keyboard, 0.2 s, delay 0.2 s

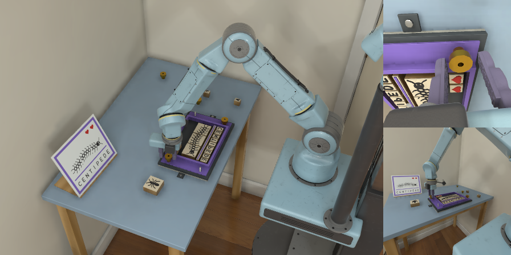R -66 1280 1103, 0 100 1, -98 0 20, 36. Base. Camera 1331, 0 72 70, 100 0 0

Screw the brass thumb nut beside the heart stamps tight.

> a3 w5 q20
